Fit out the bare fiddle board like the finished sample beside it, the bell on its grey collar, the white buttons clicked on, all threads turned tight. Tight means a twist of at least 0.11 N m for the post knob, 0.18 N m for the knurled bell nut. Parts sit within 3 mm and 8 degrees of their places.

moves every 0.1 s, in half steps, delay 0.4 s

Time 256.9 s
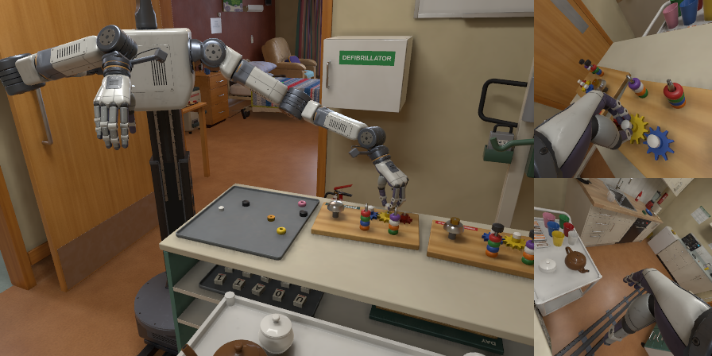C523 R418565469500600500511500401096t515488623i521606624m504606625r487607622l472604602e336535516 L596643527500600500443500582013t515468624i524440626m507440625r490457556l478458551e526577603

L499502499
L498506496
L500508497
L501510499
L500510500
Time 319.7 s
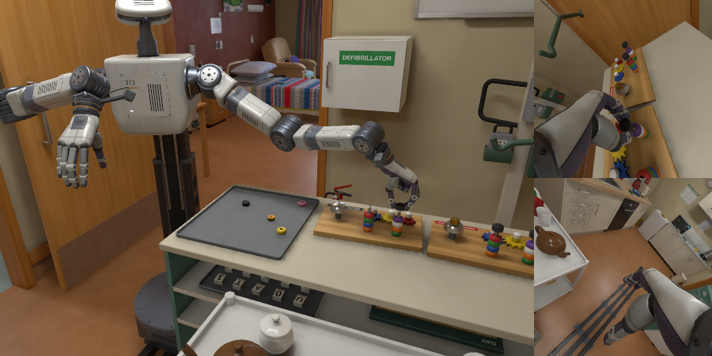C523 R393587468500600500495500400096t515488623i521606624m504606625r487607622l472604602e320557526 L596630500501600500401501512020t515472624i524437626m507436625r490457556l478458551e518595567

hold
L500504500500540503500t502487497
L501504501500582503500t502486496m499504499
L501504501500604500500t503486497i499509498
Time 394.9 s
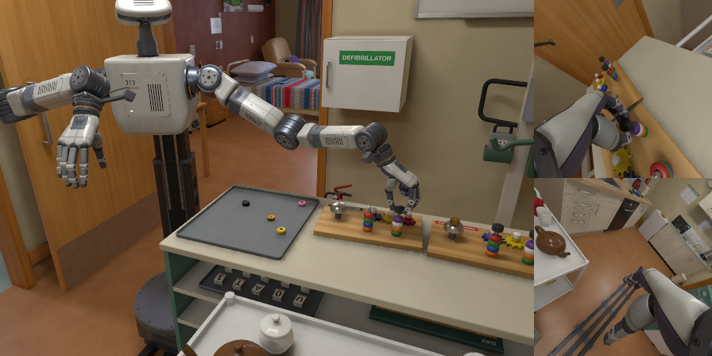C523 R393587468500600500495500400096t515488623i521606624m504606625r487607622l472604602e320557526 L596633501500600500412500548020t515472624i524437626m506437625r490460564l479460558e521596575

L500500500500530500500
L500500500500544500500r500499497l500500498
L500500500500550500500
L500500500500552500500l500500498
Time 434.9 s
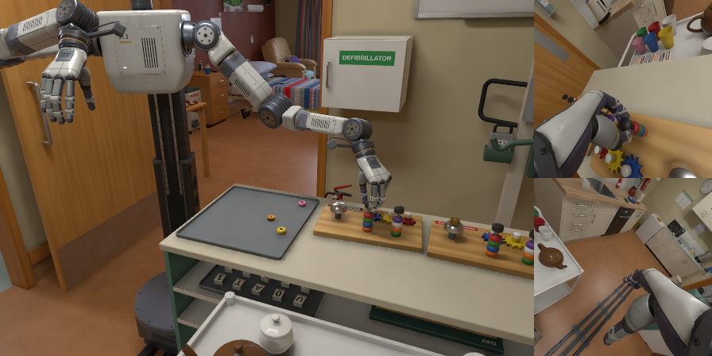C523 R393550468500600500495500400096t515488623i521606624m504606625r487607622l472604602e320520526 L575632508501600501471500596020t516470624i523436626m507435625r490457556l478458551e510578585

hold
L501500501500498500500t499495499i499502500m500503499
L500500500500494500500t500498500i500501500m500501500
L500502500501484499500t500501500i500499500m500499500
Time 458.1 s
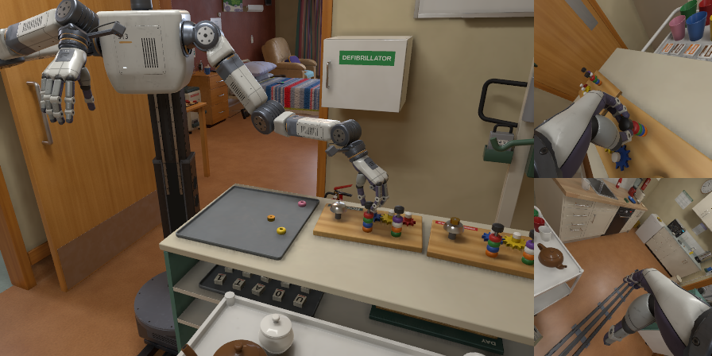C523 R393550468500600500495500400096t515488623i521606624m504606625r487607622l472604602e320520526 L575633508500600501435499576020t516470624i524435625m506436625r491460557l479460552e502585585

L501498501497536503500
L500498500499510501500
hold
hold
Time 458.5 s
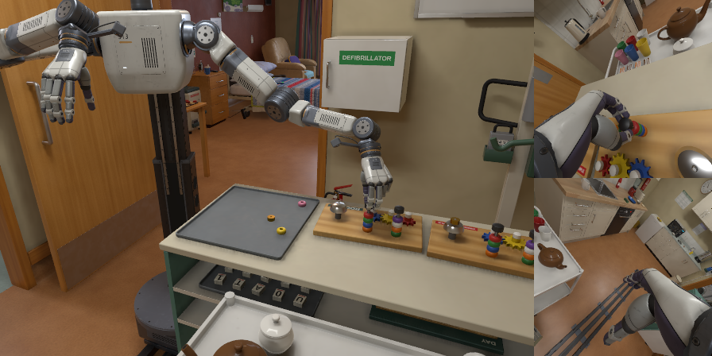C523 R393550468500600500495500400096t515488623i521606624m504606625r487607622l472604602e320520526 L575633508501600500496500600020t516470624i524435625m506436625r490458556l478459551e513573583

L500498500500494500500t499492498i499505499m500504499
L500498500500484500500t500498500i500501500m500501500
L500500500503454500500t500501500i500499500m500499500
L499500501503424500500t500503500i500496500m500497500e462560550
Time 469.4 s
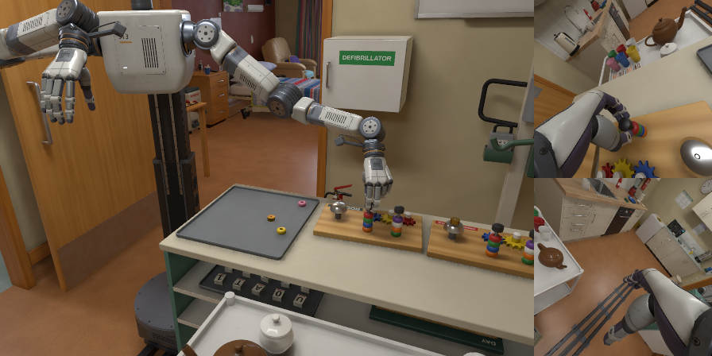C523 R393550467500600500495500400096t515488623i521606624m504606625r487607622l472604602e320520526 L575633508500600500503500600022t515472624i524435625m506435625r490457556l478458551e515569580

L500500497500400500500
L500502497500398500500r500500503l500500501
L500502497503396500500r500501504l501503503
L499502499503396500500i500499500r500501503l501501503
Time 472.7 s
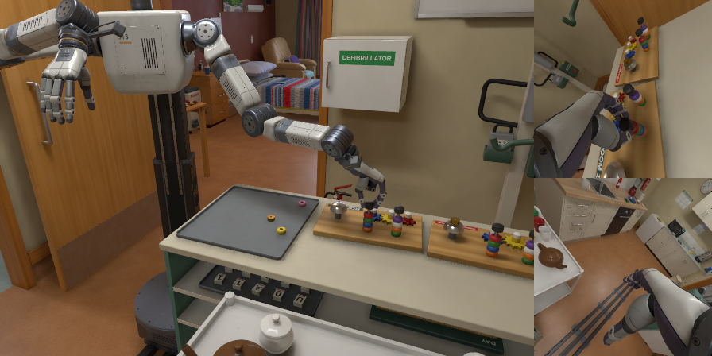C523 R393550468500600500495500400096t515488623i521606624m504606625r487607622l472604602e320520526 L575633508500600500400500496020t515470624i523435625m506436625r490459558l479460553e494583567

L499502499499602501500r500499499l500499499
L499502499499602501500
L499502499499598501500
L499502499499596501500e555424455
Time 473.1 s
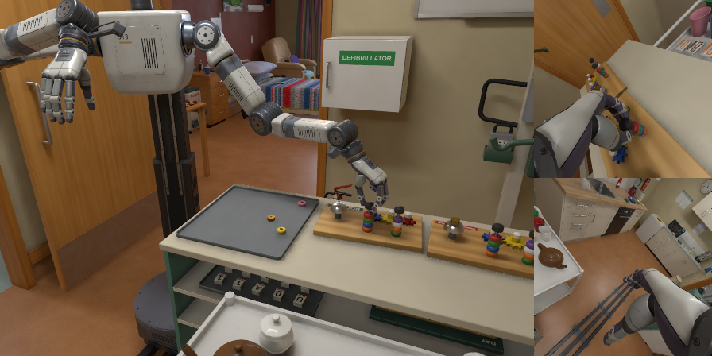C523 R393550468500600500495500400096t515488623i521606624m504606625r487607622l472604602e320520526 L575633508500600501423499564020t515470624i523435625m506436625r490458557l478459551e500586583

L499502499497570500500
L499500499497534500500
hold
hold
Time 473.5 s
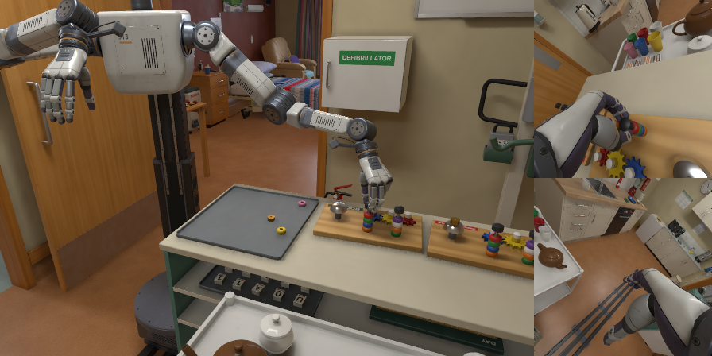C523 R393550468500600500495500400096t515488623i521606624m504606625r487607622l472604602e320520526 L575633508500600501482499598020t515470624i523435625m506436625r490458556l478458551e512576586

L499502499500494500500t500489497m500504498r500499500
L500502500501482501500t500495499i500502499m500502499
L500502500501456501500t500501500i500499500m500499500r500501500
L500502500501428499500t501503500i500497500m500498500r500501500
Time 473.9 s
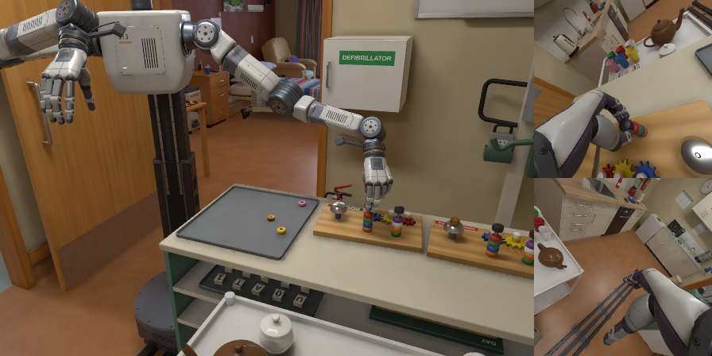C523 R393550468500600500495500400096t515488623i521606624m504606625r487607622l472604602e320520526 L575633508500600500506500600020t515471624i523435625m506436625r490458556l478458551e517568580

L497502500501412499500t501503500i500496500m500497500
L497500500499410499500
L500498497499438499500i500499500
L501498499499472499500
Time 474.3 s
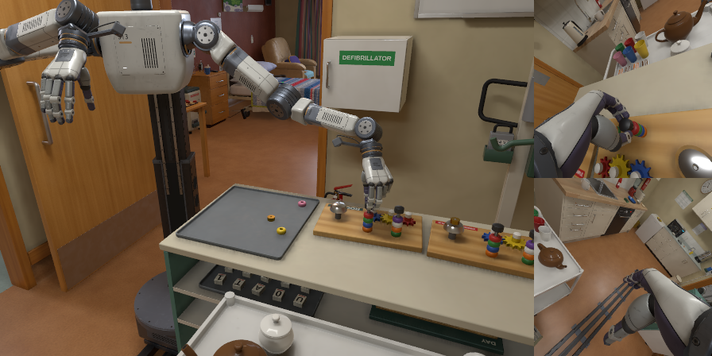C523 R393550468500600500495500400096t515488623i521606624m504606625r487607622l472604602e320520526 L575633508499600500485499599022t514472624i523435625m506435625r490458556l478458551e515571583

hold
L500502500t500501500m500499500r500502502l500501501
Lr500501506l501502505
Lr500500505l500502504
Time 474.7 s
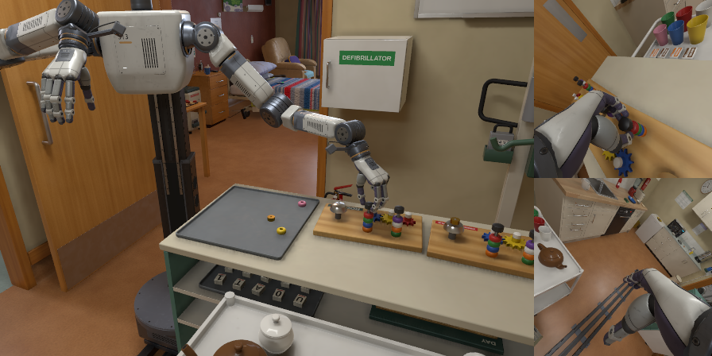C523 R393550468500600500495500400096t515488623i521606624m504606625r487607622l472604602e320520526 L575633508500600500439500579028t515474624i523431625m506432625r490458556l478458551e509580591

Li500499500r500500504l501502506
L499498501r500500502
Lr500500502l501501504
L500500503r500500502
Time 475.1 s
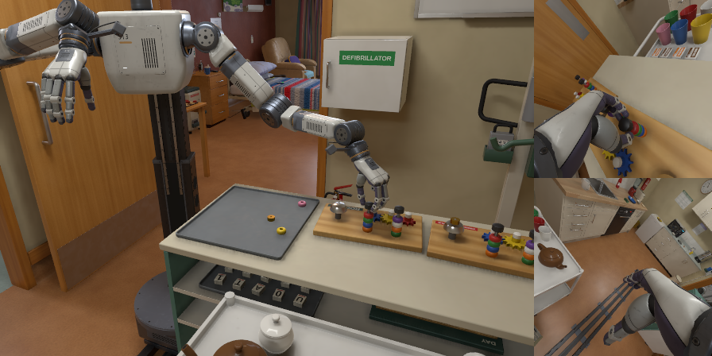C523 R393550468500600500495500400096t515488623i521606624m504606625r487607622l472604602e320520526 L575633508500600500438500578028t515475624i523432625m506431625r490460560l478460553e509580591

Lr500500502
Lr500500502
hold
Lt500496500i500504500m500505500
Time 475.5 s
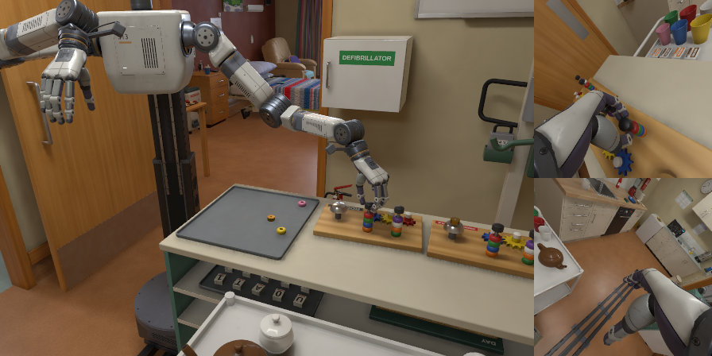C523 R393550468500600500495500400096t515488623i521606624m504606625r487607622l472604602e320520526 L575633508500600500438500578029t515475624i523431625m506431625r490459563l479461558e509580591

hold
Li500504500m500505500
Lt500497500i500499500m500499499
Lt500501500i500501500m500501499
Lt501493498i500504499m500505498
Lt501485496i499509498m499510497r500500497l500499498
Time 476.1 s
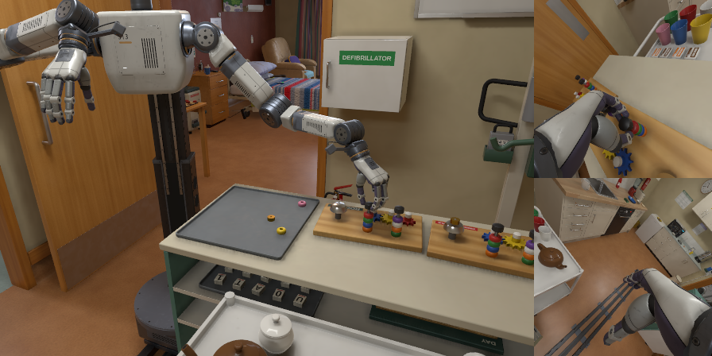C523 R393550468500600500495500400096t515488623i521606624m504606625r487607622l472604602e320520526 L575633508500600500438500579025t515473624i524433625m506433626r490459565l479461559e509580591

Lt502477492i498513496m499514495l501500497
Lt502479493l501500497
Lt502484495i499509498m500509497r500500497l501500497
Lt501486496i499508498
Lm500508497r500500497l500500498
L500500500501508501500r500500497l500500498
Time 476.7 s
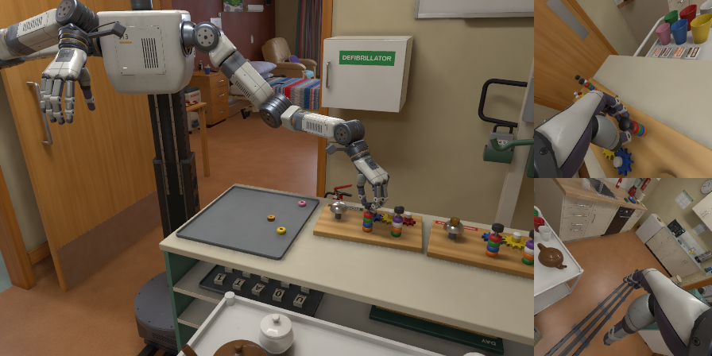C523 R393550467500600500495500400096t515488623i521606624m504606625r487607622l472604602e320520526 L575633508500600500438500579019t515469624i524435625m506435625r490459563l479461558e509580591

L500500500501526501500
L500500500500542500500
L500500500499550501500r499499498l500499498
L500498500499552501500
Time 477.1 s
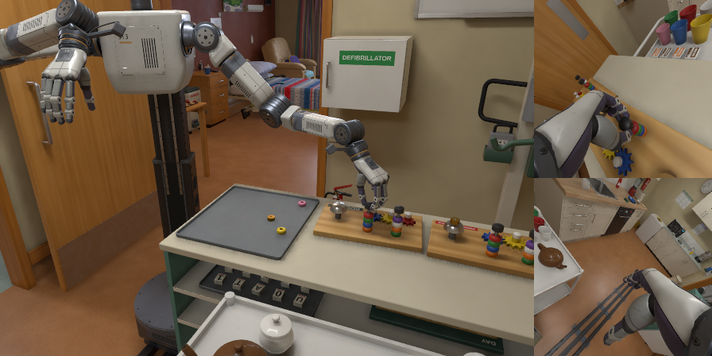C523 R393550468500600500495500400096t515488623i521606624m504606625r487607622l472604602e320520526 L575633508500600500438500579019t515469624i524435625m506435625r490459560l479461555e509580591

L500498500500552500500
L500498500499550499500
L500498500500550500500r500498499l500499499
L500498500500544500500
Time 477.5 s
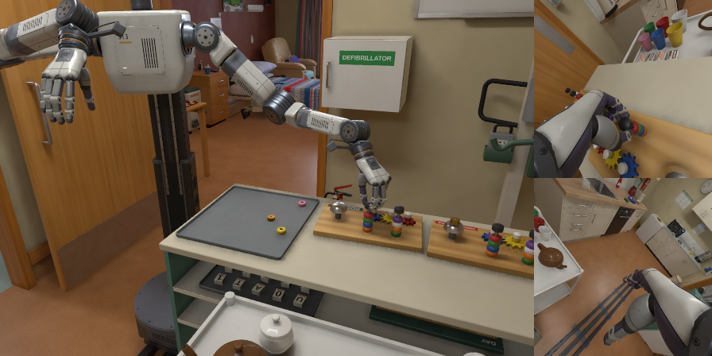C523 R393550468500600500495500400096t515488623i521606624m504606625r487607622l472604602e320520526 L575633508500600500459500591019t515469624i524435625m506435625r490459558l479461553e512577591

L499498499500526500500
hold
Lt500483495m500509497l500499500
Lt500480493i498509497m500510496
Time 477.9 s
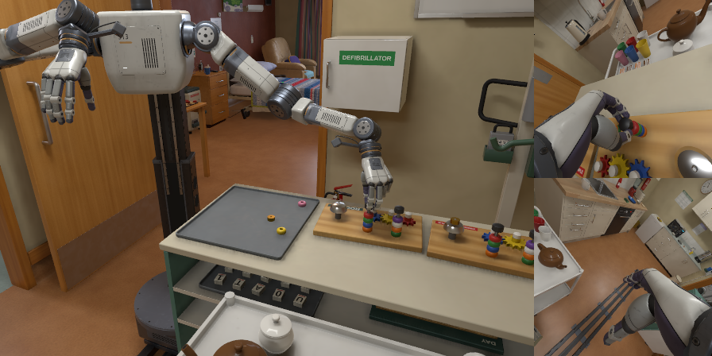C523 R393550468500600500495500400096t515488623i521606624m504606625r487607622l472604602e320520526 L575633508500600500494500600019t515470624i524435625m506435625r490458556l478460551e516570584

Lt500482494m500509496
L499498501500496500500t500493498i500504499m500504499
L499498501500488500500t500501500i501499500m500499500l500501500
L499500501500462500500t500503500i500497500m500497500
L497500500500434500500t500503500i500496500m500496500e468554546
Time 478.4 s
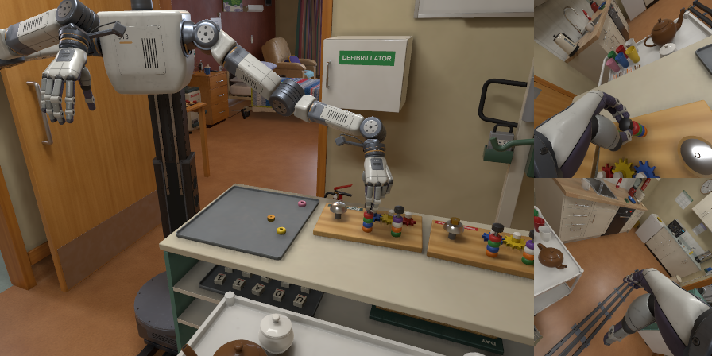C523 R394550468500600500495500400096t515488623i521606624m504606625r487607622l472604602e320520526 L575633508499600500505500600019t516470624i524435625m505436625r490457556l478458551e517567581

L497500500501414499500e453562541
L500498500501408499500i500499500m500499500
L501498499500430500500t500501500m500499500r500501502l501500501
L501500499499466499500t500502500m501499500r500502506l501501505
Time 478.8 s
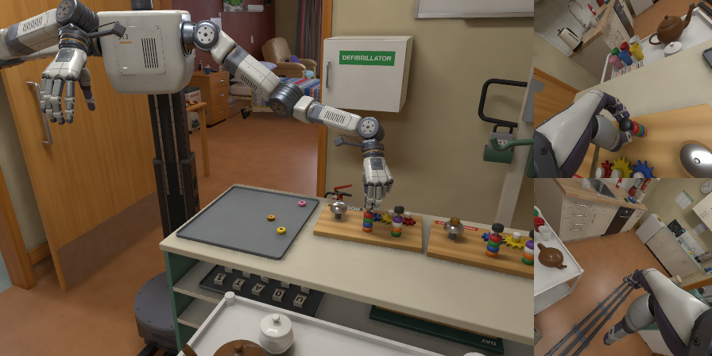C523 R393550467500600500495500400096t515488623i521606624m504606625r487607622l472604602e320520526 L575633508499600500494500600023t515472624i524434625m505434625r490457556l478459551e516570584

Lr500501504l501501504
Lr500501506l501502504
Lr500501505l501501504
hold
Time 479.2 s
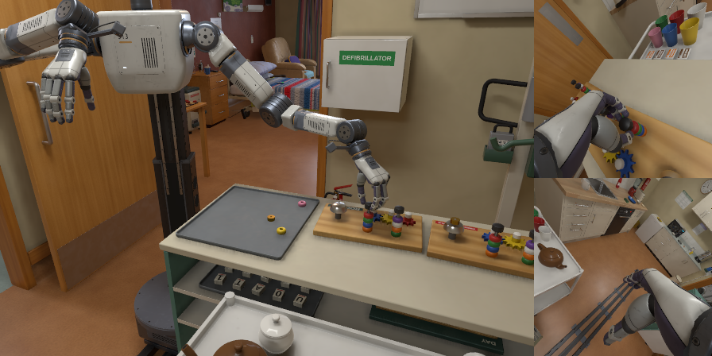C523 R393550468500600500495500400096t515488623i521606624m504606625r487607622l472604602e320520526 L575632508500600500441500581027t516473624i524431625m505432625r490457556l478459551e508580590

Lt500499500i500501500m500502500r500501503l500500503
Lt500496500i500504500m500505500
Lm500505500
Li500504500m500505500
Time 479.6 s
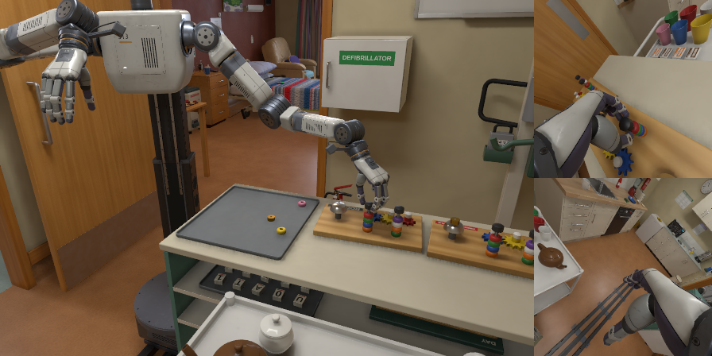C523 R393550468500600500495500400096t515488623i521606624m504606625r487607622l472604602e320520526 L575633508500600500438500578029t515475624i524431625m506431625r490459563l479461556e508581590

Lt499497500i500505500m500500499
Lt500496499i499502499m500503498
Lt501487496i499506498m500508497r500500497l500499498
Lt502482494i498508497m499511496l501500497
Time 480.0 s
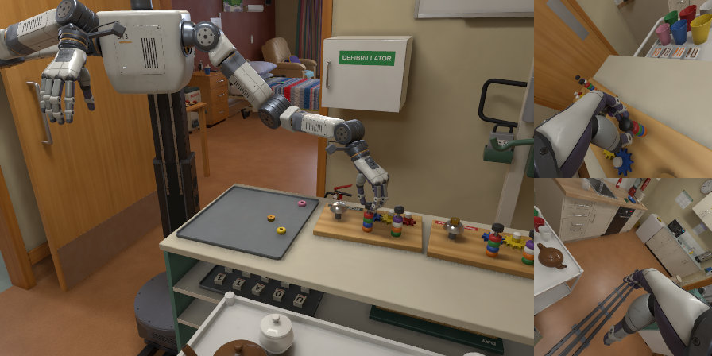C523 R393550467500600500495500400096t515488623i521606624m504606625r487607622l472604602e320520526 L575633508500600500438500579024t516472624i524434625m506434626r490460566l478461559e508581590

Lt501486496i499507498m499509497r500500497l501499497
Li499508498m499509497r500500497l501499498
Lt501486496r500500497l501499498
Lt501485496m500510497r500500497l500500498
Lt501484495i498508498r500500497l500500498
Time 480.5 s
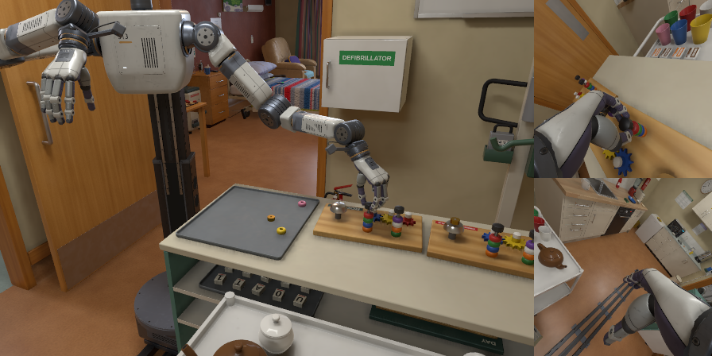C523 R393550467500600500495500400096t515488623i521606624m504606625r487607622l472604602e320520526 L575633508500600500438500579020t516470623i524436625m506435625r490460564l478461558e508581590

L500500500501514501500t501483495l500500498
L500500500501534501500i498509497m500510496r500499497l500499498
L500500500500548500500t501482494m500511496l500499498
L500500500499550501500m500510496
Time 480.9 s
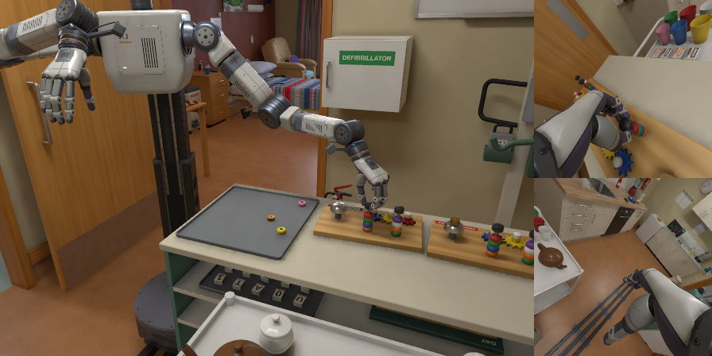C523 R393550467500600500495500400096t515488623i521606624m504606625r487607622l472604602e320520526 L575633508500600500438500579019t516470624i524436625m506435625r490460561l479460555e508581590

L500500500499550501500t499483495m500509497r500499499l500499499
L500500500500552500500t498481493i499510497m500509496
L497500500500552500500t497479493i499511497m500510496r499499499
L497498500500552500500t496479493r499499499
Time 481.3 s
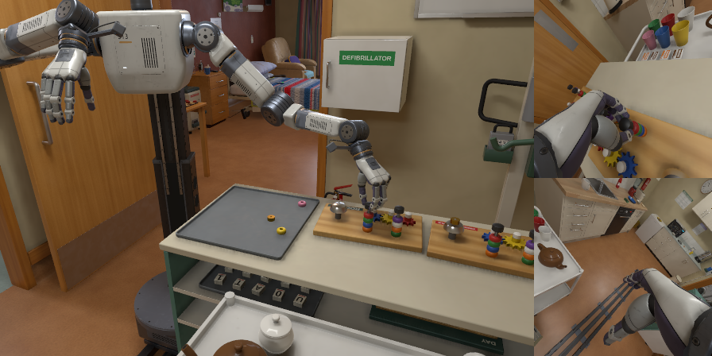C523 R393550468500600500495500400096t515488623i521606624m504606625r487607622l472604602e320520526 L575633508500600500455500589019t517470624i523436625m506436625r490459558l479459552e511578590

L497498500500538500500
Lt494480492r500498499
hold
L497498500500502500500
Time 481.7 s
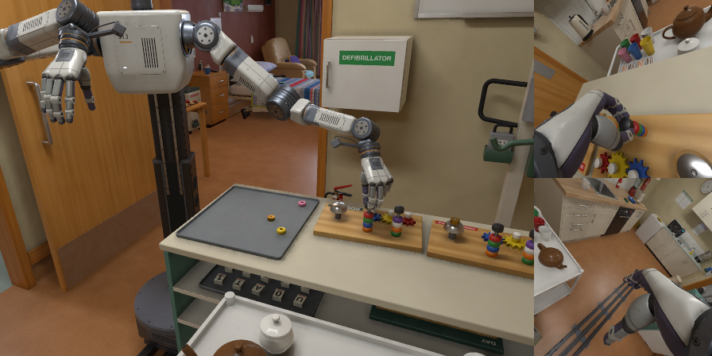C523 R393550468500600500495500400096t515488623i521606624m504606625r487607622l472604602e320520526 L575633508500600500488500599018t520470624i523436625m506437625r490459557l478458551e515572585

hold
Lt493480493m500509496
L497498500500500500500t495487496i499508498m500506498
L497498500500494500500t499497499i500502499m500501499
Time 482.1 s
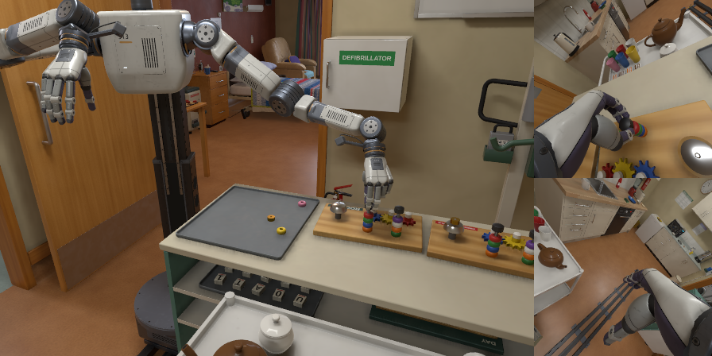C523 R394550468500600500495500400096t515488623i521606624m504606625r487607622l472604602e320520526 L575633508500600500504500600018t520469624i523436625m506437625r490457556l478458551e517567580

L497500500501482499500t500501500i500498500m500498500
L497500500501458499500t500503500i500496500m500496500
L499500501501438499500t500503500
L499500501500428500500e472546542
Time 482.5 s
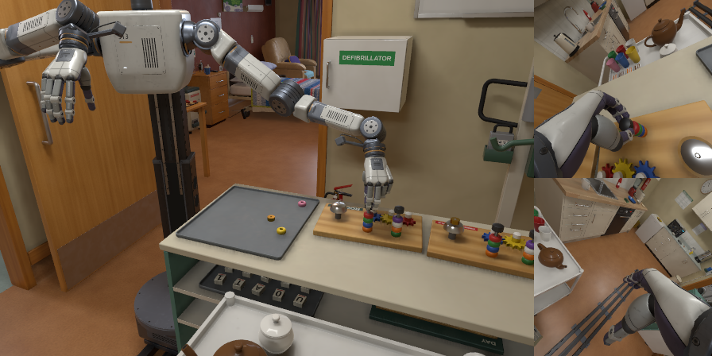C523 R393550468500600500495500400096t515488623i521606624m504606625r487607622l472604602e320520526 L575633508499600500504500600019t520470624i523436625m505437625r490457556l478458551e517567580

L500498500500436500500t500501500
L501498499499460499500
L501500499
Lt499501500m500499500r500502504l501502502
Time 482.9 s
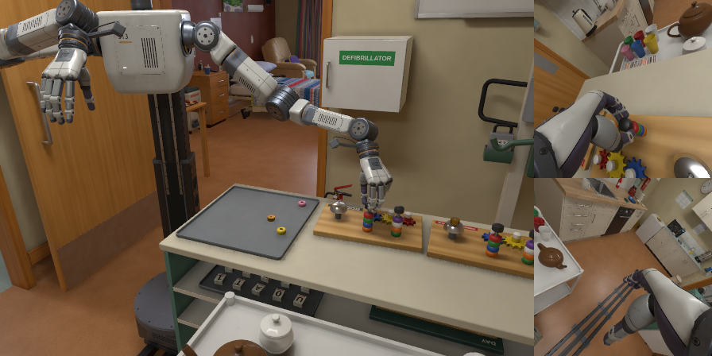C523 R393550468500600500495500400096t515488623i521606624m504606625r487607622l472604602e320520526 L575633508500600501472499596026t519473624i523432625m505433625r490457556l478458551e514573588

Lt497501500m501498500l500501502
Lt496500501i500502500m501502500r500503510l501503508
Lt497498501i500505500m501505500
Lt498497500
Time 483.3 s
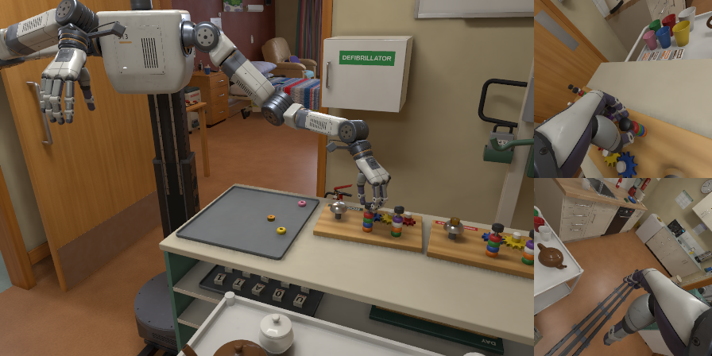C523 R393550467500600500495500400096t515488623i521606624m504606625r487607622l472604602e320520526 L575633508500600500450500587027t519474624i523432625m505433625r490457556l478458551e511578591

Lt499495500i501500500m499500500
Lt500495500i500499500m500499500
Lt500495499i500504499m500504499
Lt501486496i499509498m500509497r500500497l500499498
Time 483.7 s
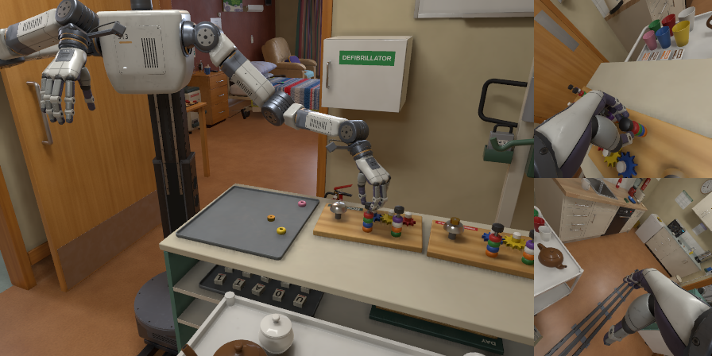C523 R393550468500600500495500400096t515488623i521606624m504606625r487607622l472604602e320520526 L575633508500600500450500587025t516473625i523434626m507434625r490460565l479461559e511578591

Lt502479492i498514496m499513495l501500497
Lt502478492r500500497
Lt502477492i498514496m500512496r500500497l501500497
Li498513496r500500497
Lr500500497l500500498
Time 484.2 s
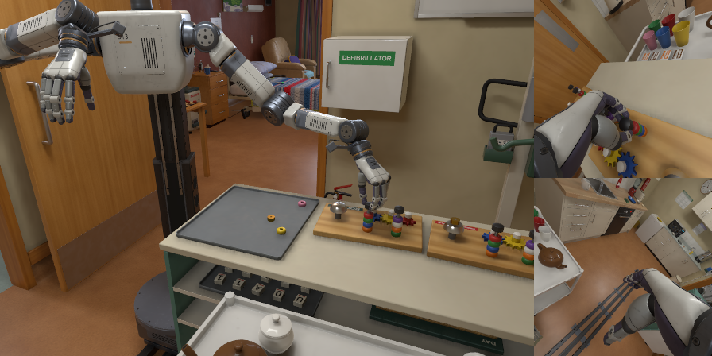C523 R393550468500600500495500400096t515488623i521606624m504606625r487607622l472604602e320520526 L575633508500600500450500587021t515470624i524434626m506435625r490460566l479461559e511578591

L500500500501502501500r500500497l500500498
L500500500501516501500
L500500500500536500500
L499500501500550500500m499511495r500499498l500499498
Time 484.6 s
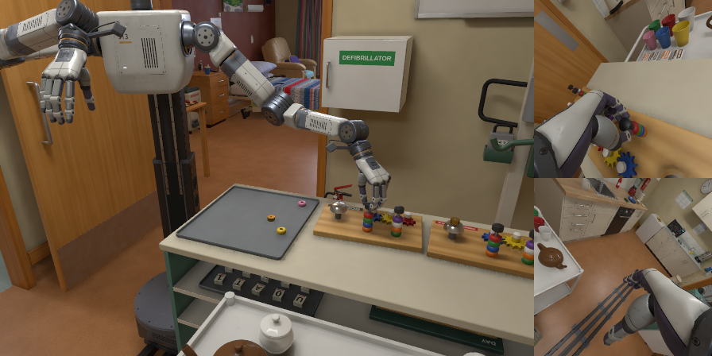C523 R393550468500600500495500400096t515488623i521606624m504606625r487607622l472604602e320520526 L575633508500600500450500587019t515470624i524436625m506437625r490460562l479461555e511578591

L499500501500554500500
L497498500499554501500
L497498500499554501500t496478492r500499499l500499499
L496498499500540500500t493478492i498514496m501509496
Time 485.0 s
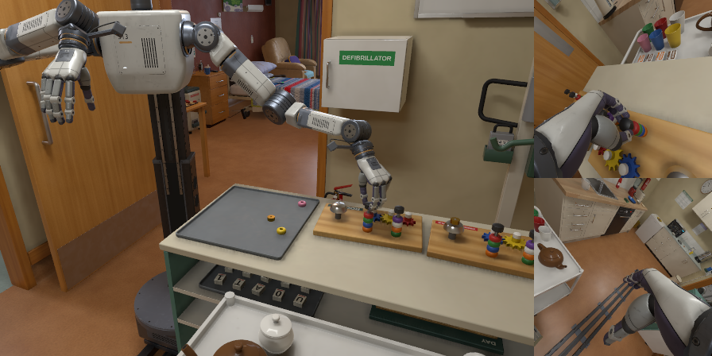C523 R393550468500600500495500400096t515488623i521606624m504606625r487607622l472604602e320520526 L575633508500600500460500592019t517470624i524436625m506437625r490460559l479461553e512577590

hold
L494498500501506501500t489479492r499499499l500499500
Lt488478492i499514496
hold
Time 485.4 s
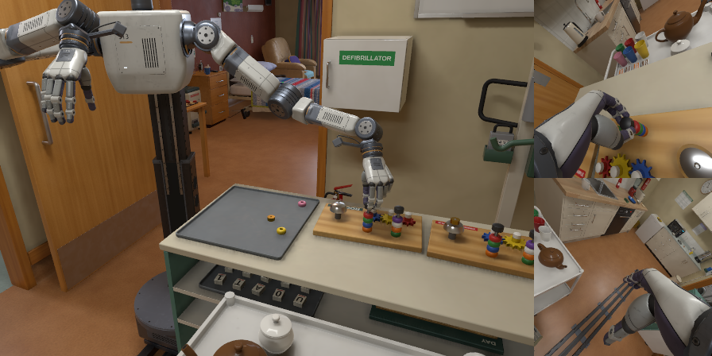C523 R394550468500600500495500400096t515488623i521606624m504606625r487607622l472604602e320520526 L576633508500600500496500600017t523469624i523435626m505439625r490459557l479460552e516570583

Lt495486496i500509498m500506498r500499500
Lt498497499i500502499m500501499r501500500
Lt500501500i499498500m500498500
Lt500503500i499496500m500496500r500501500
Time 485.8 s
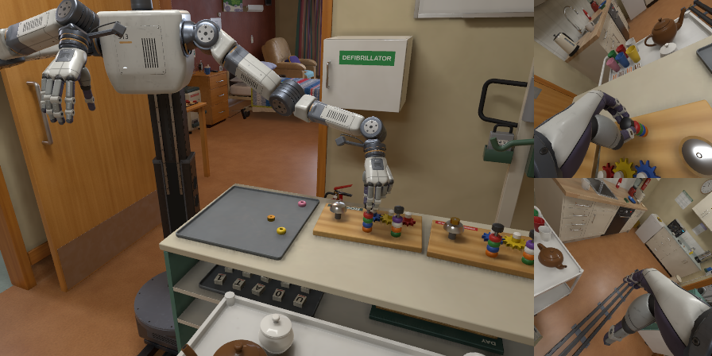C523 R393550467500600500495500400096t515488623i521606624m504606625r487607622l472604602e320520526 L576633508500600500505500600017t523469624i523435626m506439625r490458556l478459551e517567580

Lt499507500i499493500m500493500r500501501l500501501
Lt495511500i500492500m501489500r499501502l500500503
Lt493508500i501495500m501492500r500501506l501502505
Lt494504500r500500505l500501503
Lt496500500r500500503l501502504
